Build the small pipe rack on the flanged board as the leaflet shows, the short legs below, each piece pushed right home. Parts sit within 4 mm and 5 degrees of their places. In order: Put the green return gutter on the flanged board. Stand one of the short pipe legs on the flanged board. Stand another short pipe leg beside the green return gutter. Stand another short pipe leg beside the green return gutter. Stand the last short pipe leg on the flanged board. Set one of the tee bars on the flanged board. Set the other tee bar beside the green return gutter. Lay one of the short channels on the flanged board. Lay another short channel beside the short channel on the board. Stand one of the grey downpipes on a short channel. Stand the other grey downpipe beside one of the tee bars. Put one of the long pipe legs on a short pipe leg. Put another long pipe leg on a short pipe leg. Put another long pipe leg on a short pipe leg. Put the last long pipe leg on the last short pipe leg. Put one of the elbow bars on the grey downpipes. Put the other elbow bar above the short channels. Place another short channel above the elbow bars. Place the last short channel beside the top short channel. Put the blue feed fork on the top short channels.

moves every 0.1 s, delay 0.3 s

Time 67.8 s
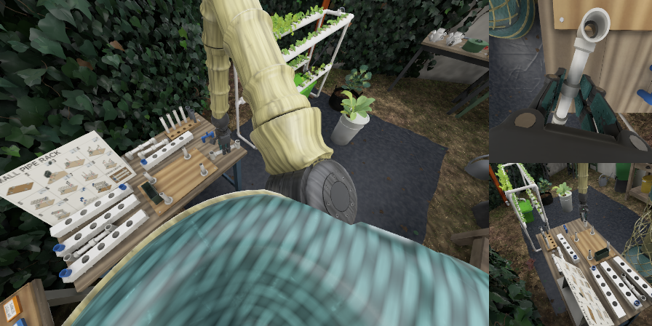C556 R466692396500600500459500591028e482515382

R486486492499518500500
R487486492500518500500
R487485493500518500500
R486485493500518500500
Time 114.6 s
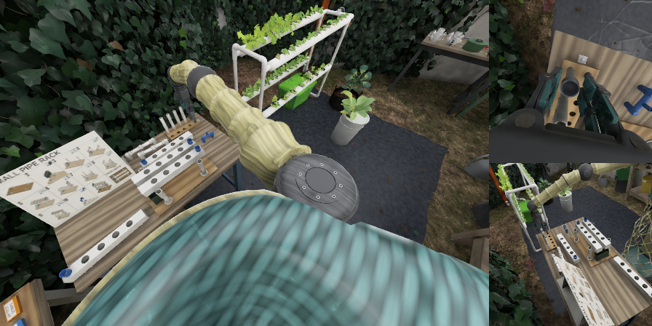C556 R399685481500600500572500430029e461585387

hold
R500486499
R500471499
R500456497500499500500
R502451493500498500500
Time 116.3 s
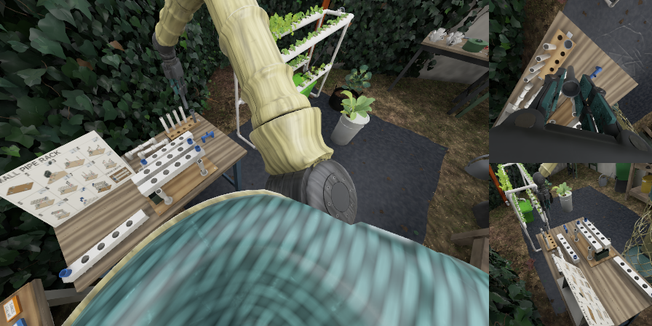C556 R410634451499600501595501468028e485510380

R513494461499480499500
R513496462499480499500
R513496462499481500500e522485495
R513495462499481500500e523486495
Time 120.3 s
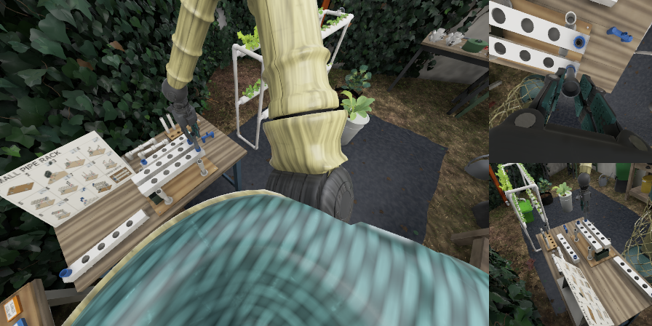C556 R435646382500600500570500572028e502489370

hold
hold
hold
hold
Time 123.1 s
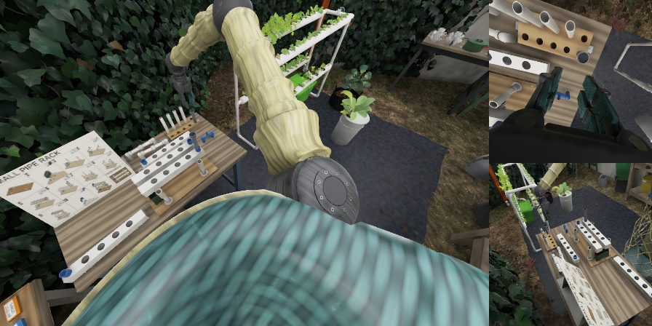C556 R410663466501600498570501572040e485549396

R498509500
R499504499
hold
hold
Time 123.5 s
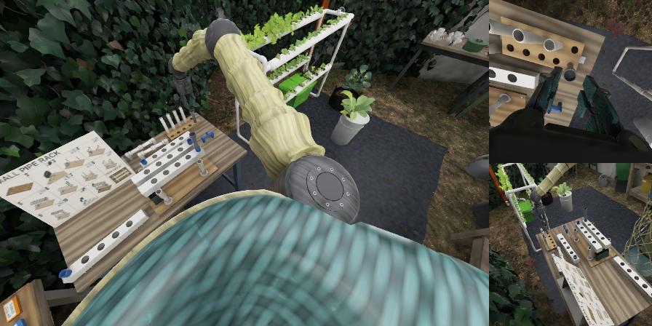C556 R408671473500600499570501572040e481558395

R500500499
hold
hold
hold
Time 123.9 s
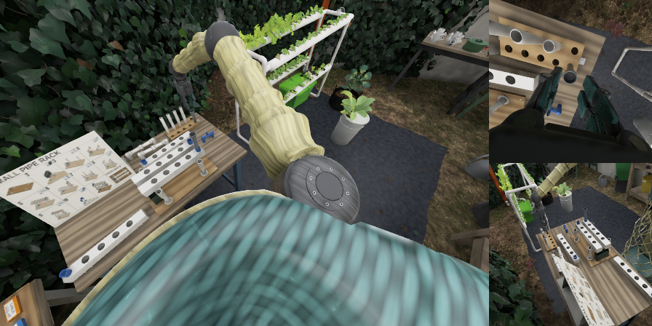C556 R408672473500600499570500572040e481558396

R500508499
R499517499
R499522499
R499521499
R500519499
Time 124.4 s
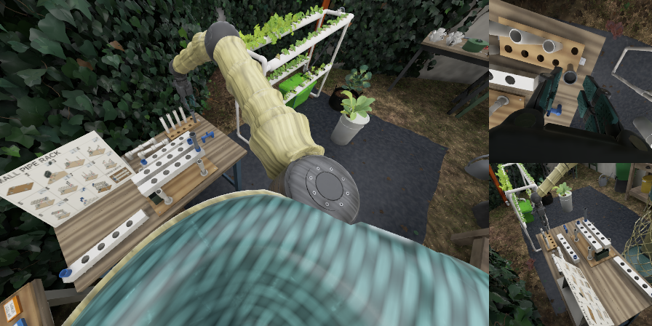C556 R408675473500600499570500572040e480561396

R499514499
R500507499
R500501500
hold
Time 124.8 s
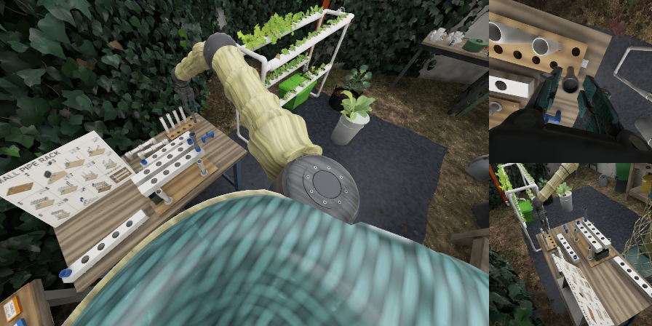C556 R408684473500600499570500572040e478567395

R500499499501500500460
hold
hold
hold
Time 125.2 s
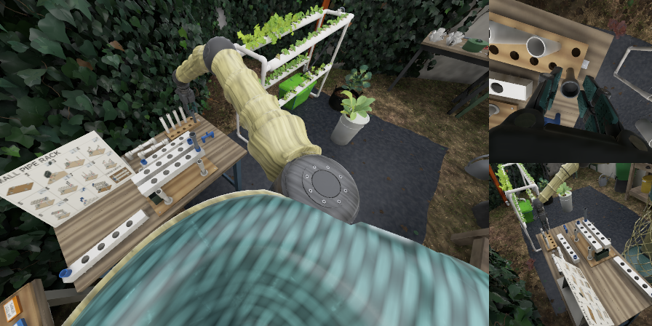C556 R408685473500600500570500572040e478567395

hold
hold
R500486499e507493503
R500472497e511480503
R503463486e514463502
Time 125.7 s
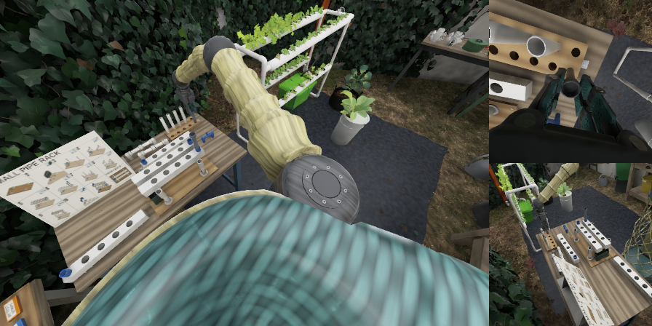C556 R408685473500600500570500572027e478567395

R505462473e518452500
R507464463e521447497
R508467457
R509470454
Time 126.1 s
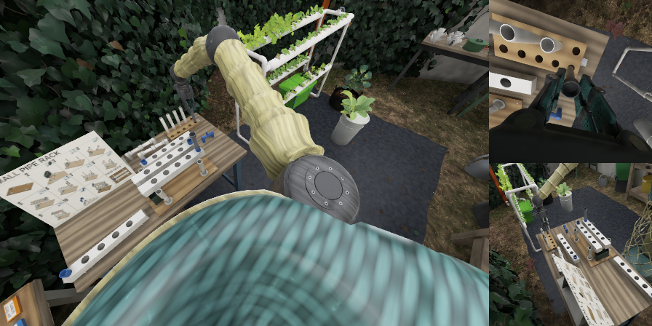C556 R409673469500600501570500572027e485552396

R509471453
R509472452
R508472451
R509473451e517463486
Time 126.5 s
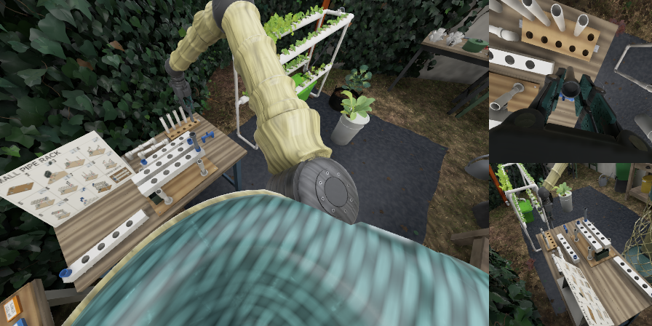C556 R412659451500600501570499572027e493529392

R509474451e517465486
R509474452e514465483
R508473452e512465481
R509474450e511466480
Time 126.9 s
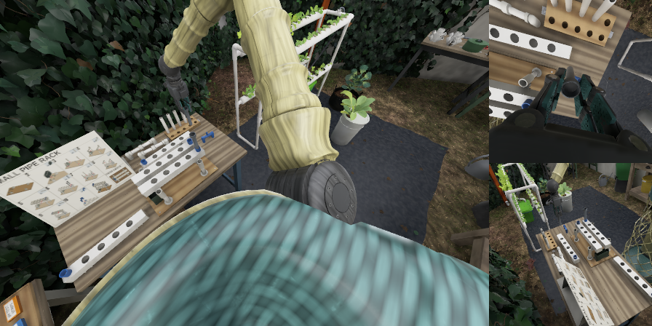C556 R416647430500600501570499572027e500512386

R509475451499500500500e510467479
R508480455e508473481
R507486461
R504497475
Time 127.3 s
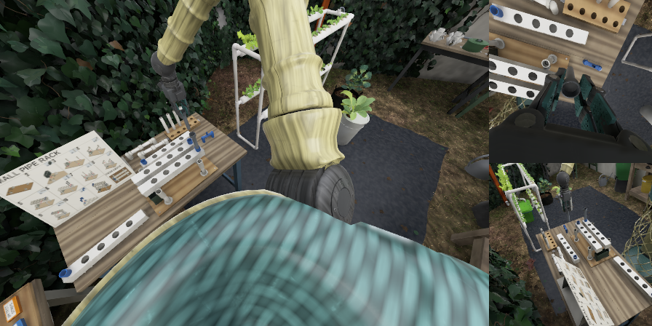C556 R421635407499600501570500572027e505496377

R501507488
R500509496
R500506499
hold
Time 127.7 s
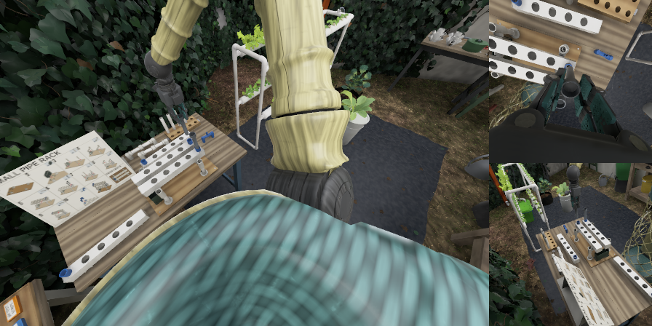C556 R423633395500600500570500572027e505490372

hold
hold
hold
R500509500
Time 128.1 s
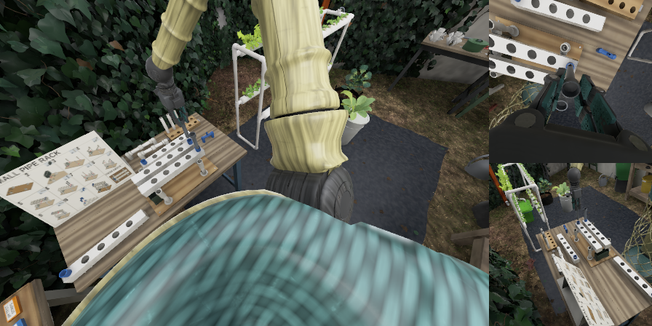C556 R423634395500600500570500572027e505491372

R500518500500500499500
R499519499
R499517499
R500516499e494509506
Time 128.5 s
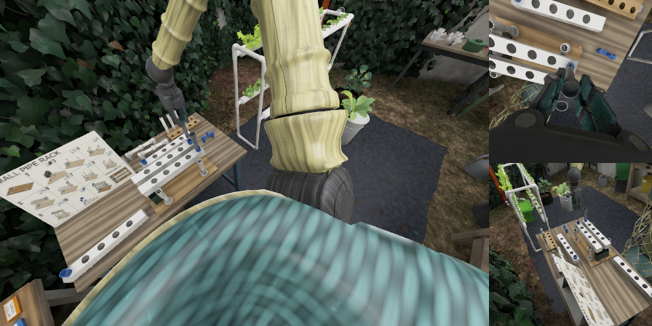C556 R423637395500600500570500572027e502493373

R501515499
R500510500
hold
hold
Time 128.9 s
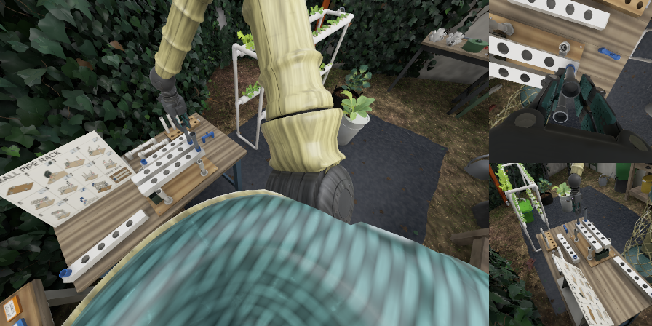C556 R423645395501600500570499572027e498497375

hold
R500501500500500500510
R500501500500500500508
hold
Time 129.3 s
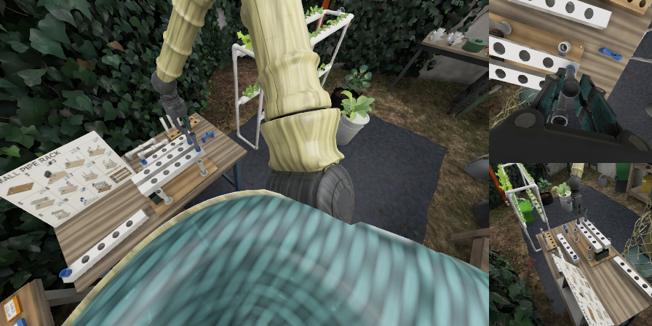C556 R423646395501600500570499572027e498497376

hold
hold
hold
hold
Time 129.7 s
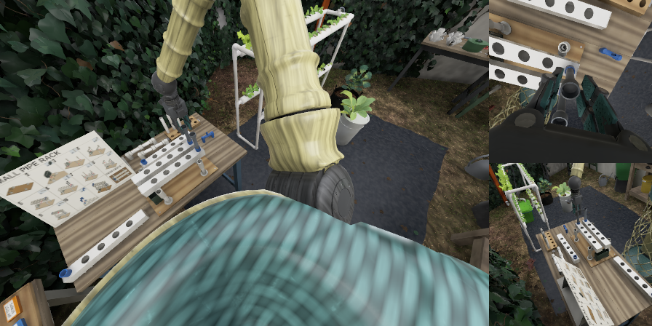C556 R423647395501600500570499572036e498497375

R500486500
R499473502
R493471516
R487480532
